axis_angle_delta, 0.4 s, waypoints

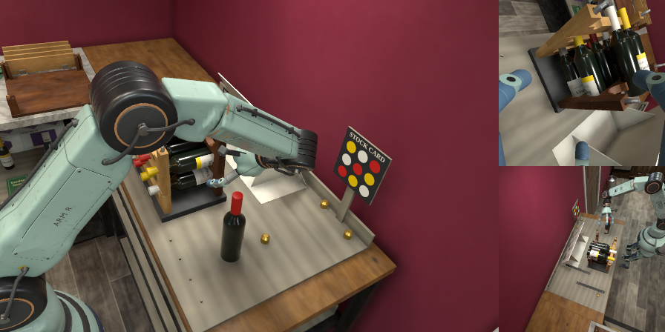R 473 159 281, -25 75 -61, 76 55 36, 121, tips 0 -68 146, 59 35 146, -59 34 147. Base. Camera 127 -448 868, 44 62 -65, 86 -49 11

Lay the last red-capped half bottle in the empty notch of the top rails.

position: 0.7 -9.9 -5.7; rotation: 0.57 0.73 -0.38 29.2; gripper: 12.1; thumb: 0.0 -0.1 0.0; index: 0.0 0.0 0.0; middle: -0.1 0.0 0.0
base: 0.0 0.0 0.0
